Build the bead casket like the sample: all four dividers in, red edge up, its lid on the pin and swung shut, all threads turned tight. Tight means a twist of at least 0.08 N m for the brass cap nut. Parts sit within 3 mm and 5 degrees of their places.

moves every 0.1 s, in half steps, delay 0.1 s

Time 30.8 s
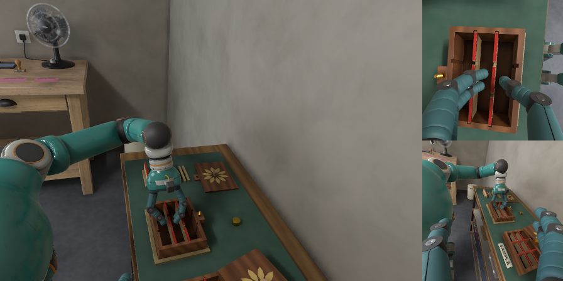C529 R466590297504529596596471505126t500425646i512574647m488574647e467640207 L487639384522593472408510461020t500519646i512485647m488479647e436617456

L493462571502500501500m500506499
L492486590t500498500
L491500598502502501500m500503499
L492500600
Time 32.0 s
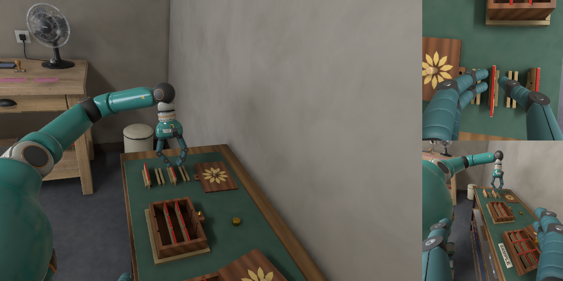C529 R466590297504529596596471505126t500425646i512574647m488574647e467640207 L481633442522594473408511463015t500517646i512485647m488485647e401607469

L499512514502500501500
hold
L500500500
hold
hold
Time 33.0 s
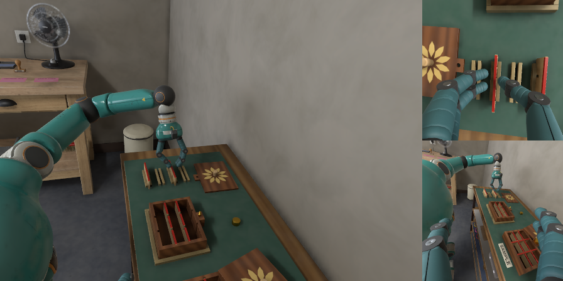C529 R466590297504529596596471505126t500425646i512574647m488574647e467640207 L480638446521594474408510463015t500517646i512485647m488485647e398608469

L497532503
L499524502
L500512500
hold
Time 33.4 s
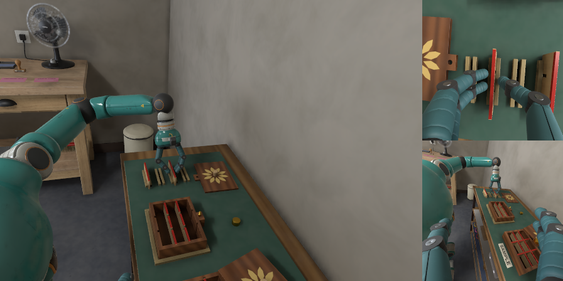C529 R466590297504529596596471505126t500425646i512574647m488574647e467640207 L480645446521594474408511463015t500517646i512485647m488485647e396609469

hold
Lt500495500i500504500m500504500
Lt500494500i500505500m500505500
Lt500494500i500505500m500505500
Lt500494500i500505500m500505500
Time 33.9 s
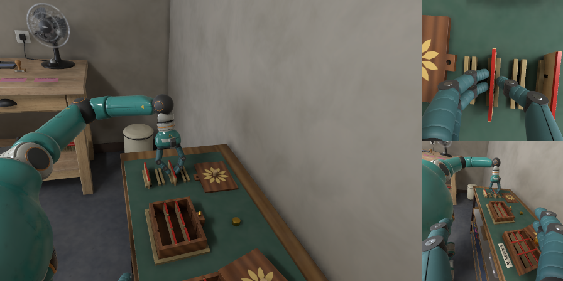C529 R466590297504529596596471505126t500425646i512574647m488574647e467640207 L480645446521594474408511463009t500513646i512487647m488487647e395609469

Lt500494500i500505500m500505500
Lt500499500i500503500m500505500
L500502500t500495497i500504498m500504498
Lt500486493i500510495m500509495
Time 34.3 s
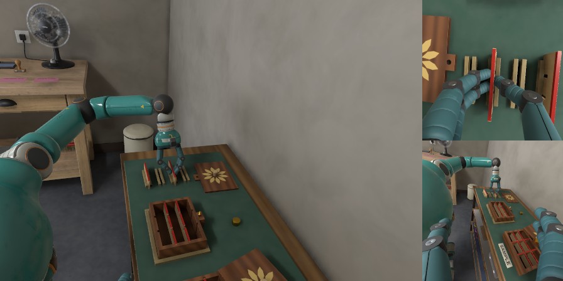C529 R466590297504529596596471505126t500425646i512574647m488574647e467640207 L480645446521594474408511463002t500510647i512490648m488491647e395609469

Lt500478488i500516492m500514492
Lt500477487i500517492m500516492
hold
Li500517492
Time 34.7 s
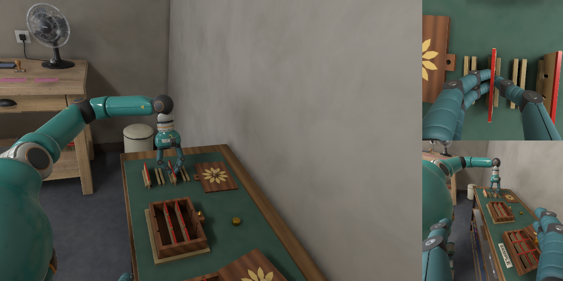C529 R466590297504529596596471505126t500425646i512574647m488574647e467640207 L480645446521594474408510463000t500508645i512492647m488492646e395609469

Lt500479488
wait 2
L500480500
L500458500500498500500
L502434494500494500500
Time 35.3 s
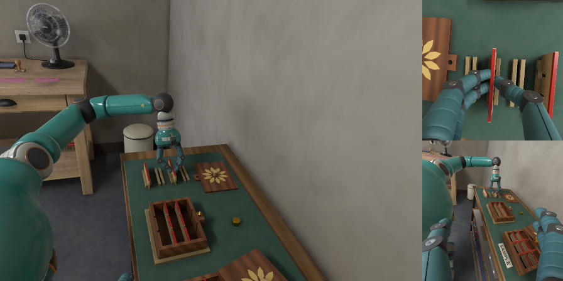C529 R466590297504529596596471505126t500425646i512574647m488574647e467640207 L480642446521594474408511462000t500508645i512492647m488492646e396609469

L504422484500488500500
L507444466502474501500
L508474447504460501500
L509492439504454501500
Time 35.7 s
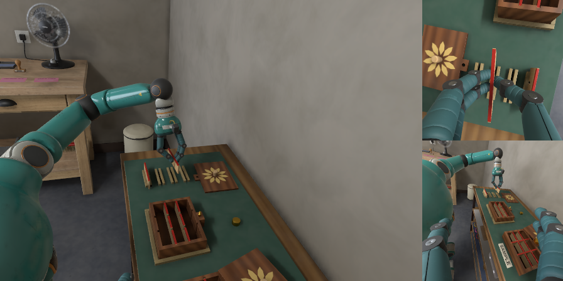C529 R466590297504529596596471505126t500425646i512574647m488574647e467640207 L481630441525595479415511449000t500508645i512492647m488492646e400605469

L511496440502450501500
L512500438501450503500
L510500437501450503500
L510500437501450503500
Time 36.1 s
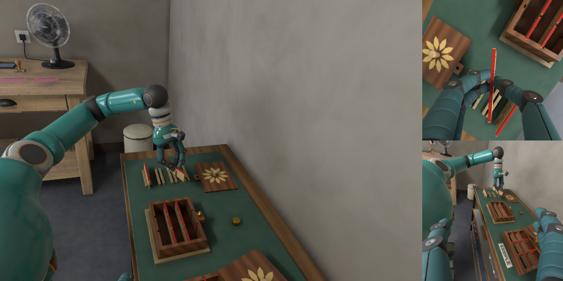C529 R466590297504529596596471505126t500425646i512574647m488574647e467640207 L483629428529595490438511422000t500508645i512492647m488492646e407605468

L512498438499450502500e568496480
L512498438499450502500e565478477
L512500438501450503500e565464472
L509500439501450503500e564460470
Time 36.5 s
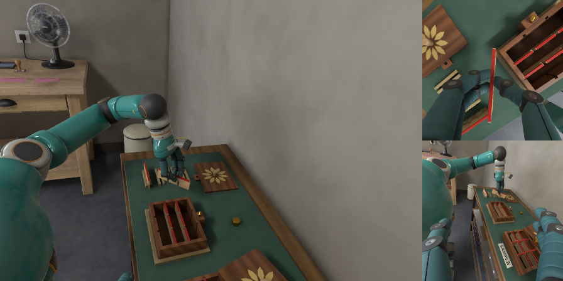C529 R466590297504529596596471505126t500425646i512574647m488574647e467640208 L486629415529596502471511405000t500508645i512492647m488492646e421604464

Re502500501 L509500439499450502500e562456462
L511500440499450504500e560452457
L511500440499450504500e557450454
L512502442499452502500e552450450
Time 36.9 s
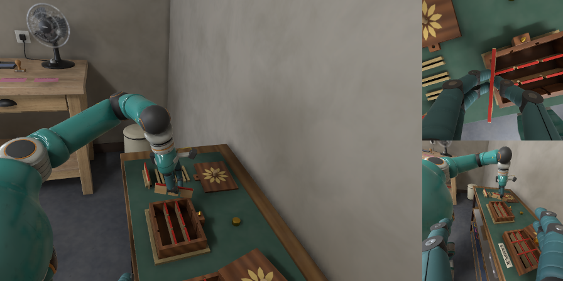C529 R466590297504529596596471505126t500425646i512574647m488574647e467640208 L488629401523596512508510401000t500508645i512492647m488492646e435594456

L509508450499458502500e541458456
L505514465499470502500e531476465
L504516480499482502500
L502510490
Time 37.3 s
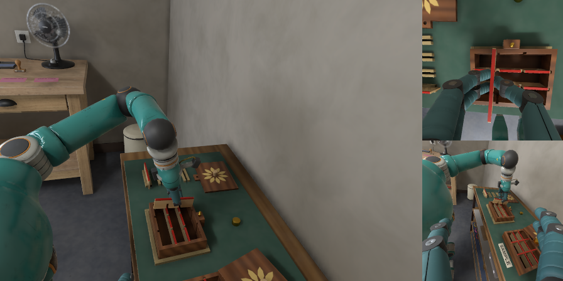C529 R466590297504529596596471505126t500425646i512574647m488574647e467640208 L490631392518597518535511407000t500508645i512492647m488492646e444586446

L501504498498498499500
L500500500
hold
hold
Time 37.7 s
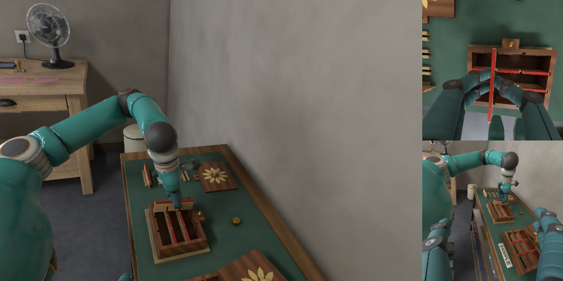C529 R466590297504529596596471505126t500425646i512574647m488574647e467640208 L490632391517597518537510408000t500508645i512492646m488492646e445586446

L503504499498500499500
L505508498496498499500
L504510500
L502510501
L502508501501500498500
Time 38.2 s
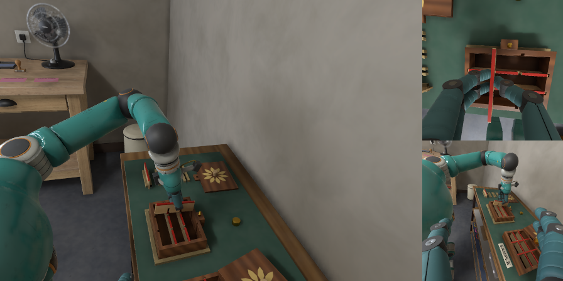C529 R466590297504529596596471505126t500425646i512574647m488574647e467640208 L491634391518597516538508408000t500508645i512492646m488492646e445587446

L500506500502500494500
L498506499504500491500
L496508499504500489500
L496510499504500491500
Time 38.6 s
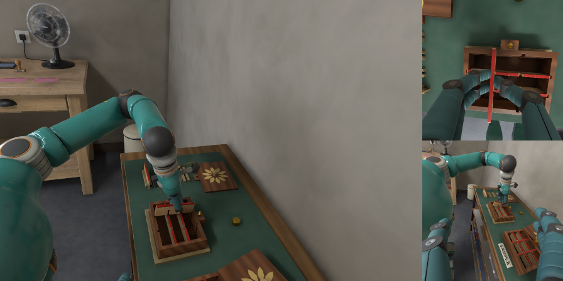C529 R466590297504529596596471505126t500425646i512574647m488574647e467640208 L491635391523596518538508408000t500508645i512492647m488492646e445588446

L496510499502500494500
L496506499501500496500t500479489i500518491m500516492
hold
hold
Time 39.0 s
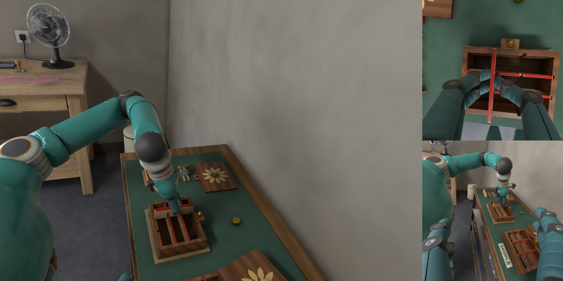C529 R466590297504529596596471505126t500425646i512574647m488574647e467640208 L490637391527594520538509408000t500508645i512492646m488492646e445588447

hold
L500506500
L500514500
L500518500
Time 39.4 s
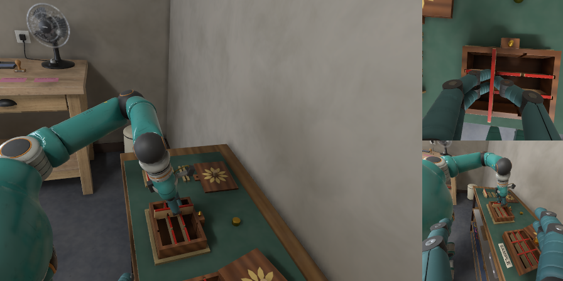C529 R466590297504529596596471505126t500425646i512574647m488574647e467640208 L490638391527594520538509408000t500508645i512492646m488492646e445589447

L500516500t500484492i500513494m500512495
Lt500494497i500505498m500504498
Lt500501500i500499500m500499500
Lt500502500i500498500m500498500
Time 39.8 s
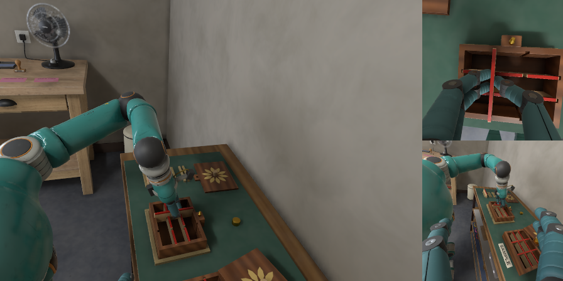C529 R466590297504529596596471505126t500425646i512574647m488574647e467640208 L490640391527594520538509408000t500509646i512491646m488491646e445590447

Lt500503500i500497500m500497500
L500502500t500504500i500496500m500496500
Lt500506500i500494500m500495500
Lt500504500i500494500m500497500
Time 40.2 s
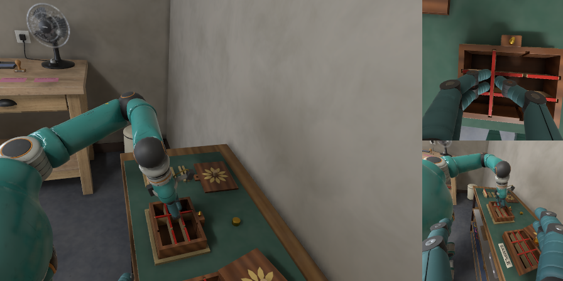C529 R466590297504529596596471505126t500425646i512574647m488574647e467640208 L490640391527594520538509408009t500514646i512488646m488487646e445590447

Li500494500
Li500495501
Li500498501
Li500501500
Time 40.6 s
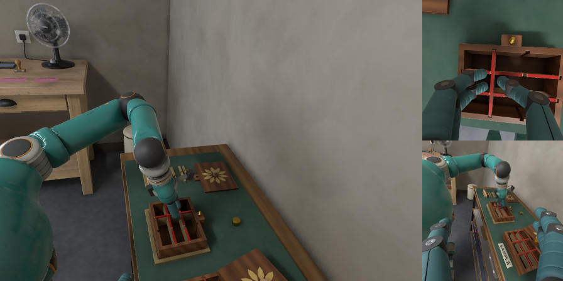C529 R466590297504529596596471505126t500425646i512574647m488574647e467640208 L490640391527594520538509408015t500516646i512483646m488486646e445590447

Li500502500
Li500503500
hold
L502496501
L502482501i500502500
L499466504500504500500i500501500
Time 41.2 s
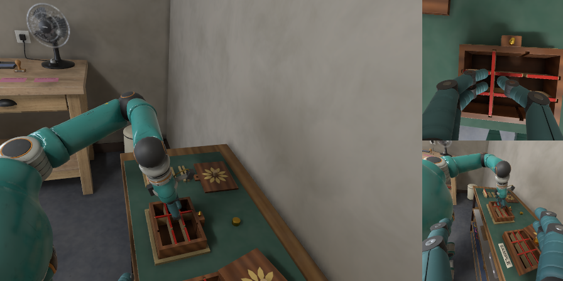C529 R466590297504529596596471505126t500425646i512574647m488574647e467640208 L490639391527594520538509408013t500516646i512486647m488486646e445589447

L486462520500520500500i500499500
L474466539500538500500i500499500
L465480555500550500500e411496557
L462494562502558501500e394504561
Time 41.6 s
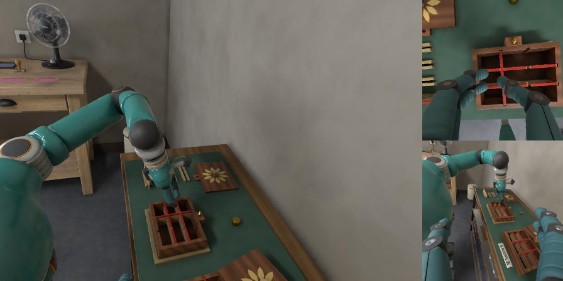C529 R466590297504529596596471505126t500425646i512574647m488574647e467640208 L486632396530594514519509402013t500516646i512485647m488486646e438587452

L460500562502560501500e386508554
L461500560499560502500e382508543
L462500562499560502500e380502530
L462500562500560500500
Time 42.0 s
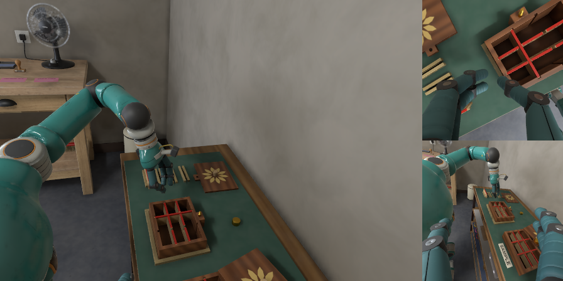C529 R466590297504529596596471505126t500425646i512574647m488574647e467640208 L478632410533594500475509404013t500516646i512485647m488486646e413588464

L462500562500560500500
L462500562502560501500
L463500561502562501500
L463502561500562500500
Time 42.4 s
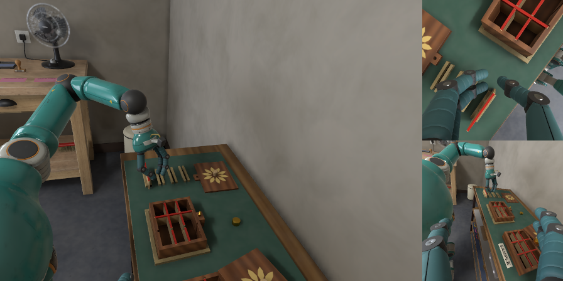C529 R466590297504529596596471505126t500425646i512574647m488574647e467640208 L469632423531594486436510424013t500516646i512485647m488486646e389587466

L464504559500558500500
L467508556501554498500
L476514540501542498500
L486520525502526501500
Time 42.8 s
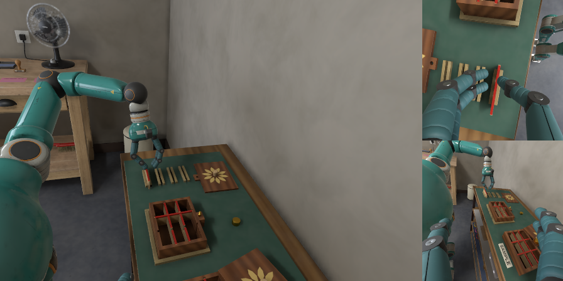C529 R466590297504529596596471505126t500425646i512574647m488574647e467640208 L461633435524594475411511456013t500516646i512485647m488486646e376585463

L494514510502512501500
hold
L500500500
hold
hold
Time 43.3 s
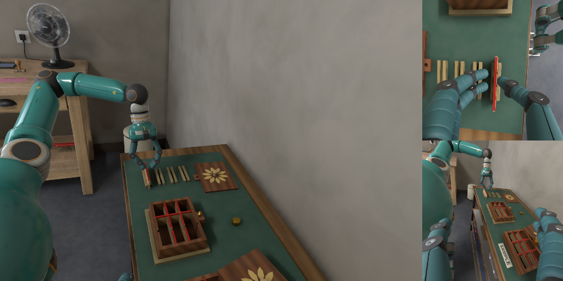C529 R466590297504529596596471505126t500425646i512574647m488574647e467640208 L460635437521594474407511464013t500516646i512485647m488486646e374585463

L499512502
L496524505500498500500
L493534506
L493538506500498500500
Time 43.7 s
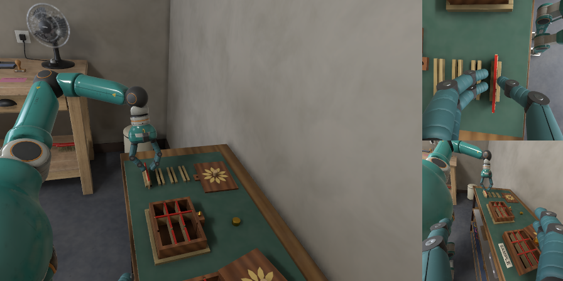C529 R466590297504529596596471505126t500425646i512574647m488574647e467640208 L459639438521594474408511463013t500516646i512485647m488486646e374585463

L497534503
L499524502
L500512500
hold
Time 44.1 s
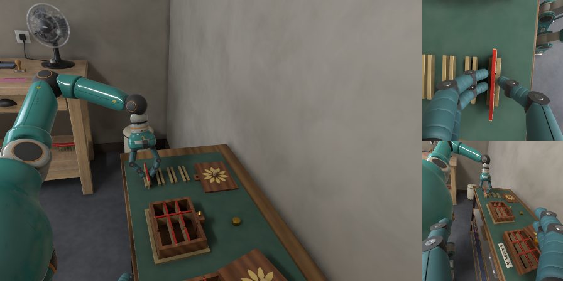C529 R466590297504529596596471505126t500425646i512574647m488574647e467640208 L459645439521594474408511462013t500516646i512485647m488486646e373585462

L500500500
Lt500495500i500504500m500504500
Li500505500
Lt500494500i500505500m500504500
Lt500494500i500505500m500505500
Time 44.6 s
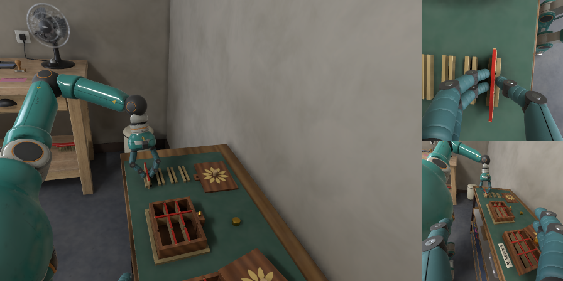C529 R466590297504529596596471505126t500425646i512574647m488574647e467640208 L459645439521594474408511462006t500512646i512488647m488488646e373585462

Lt500494500i500505500m500505500
Lt500500499i500501500m500505500
Lt500494497i500504498m500503498
Lt500486493i500511495m500509496
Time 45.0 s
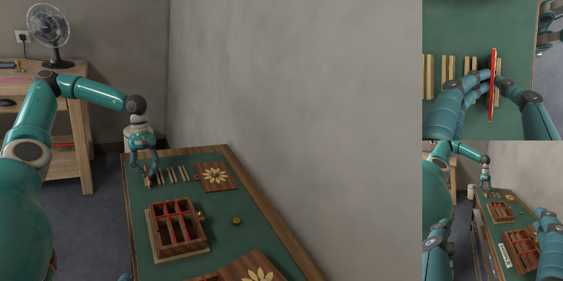C529 R466590297504529596596471505126t500425646i512574647m488574647e467640208 L459645439521594474408511462002t500510646i512490647m488492647e373585462

Lt500478488i500516492m500514492
Lt500477487i500517492m500516492
Lt500478488
Li500517492
hold
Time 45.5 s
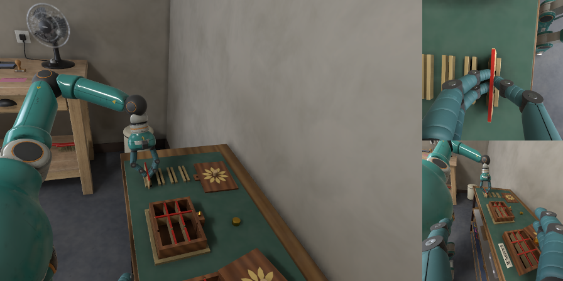C529 R466590297504529596596471505126t500425646i512574647m488574647e467640208 L459645439521594474408511462000t500508645i512491646m488492646e373585462

hold
L500480500
L503458499500498500500
L504434495500496500500
L508422486500490500500
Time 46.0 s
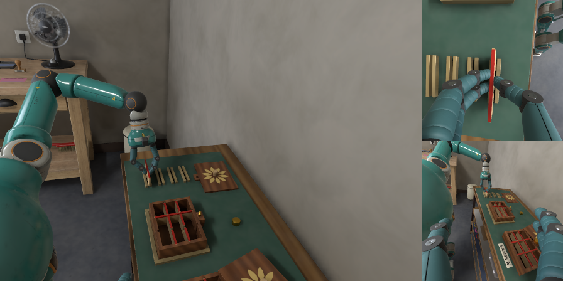C529 R466590297504529596596471505126t500425646i512574647m488574647e467640208 L459641439522594474408511462000t500508645i512491646m488492646e373585462

L520442465502474501500
L532474446504458501500
L539492436504452501500
L539498434502450501500
